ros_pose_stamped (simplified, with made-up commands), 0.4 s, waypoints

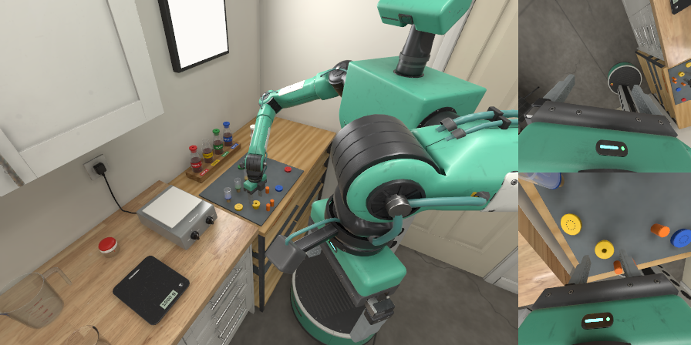R 453 -237 74, -1 0 -100, -84 -54 0, 56. L 541 451 589, 0 0 -100, 0 -100 0, 110. Base. Camera 689 583 932, -23 -74 -64, -95 30 -1
right_pose: {position: {x: 0.4528, y: -0.2374, z: 0.0744}, orientation: {x: -0.878, y: 0.479, z: 0.003, w: 0.001}}
right_gripper: {position: 0.0558}
left_pose: {position: {x: 0.5414, y: 0.4506, z: 0.5885}, orientation: {x: 1.000, y: 0.000, z: -0.001, w: 0.001}}
left_gripper: {position: 0.1100}
base: {forward: 0.0000, left: 0.0000, turn_left: 0.000}

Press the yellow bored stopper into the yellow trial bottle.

right_pose: {position: {x: 0.4521, y: -0.2376, z: 0.0479}, orientation: {x: -0.878, y: 0.479, z: 0.003, w: 0.001}}
left_pose: {position: {x: 0.5415, y: 0.4507, z: 0.5885}, orientation: {x: 1.000, y: 0.000, z: -0.001, w: 0.000}}
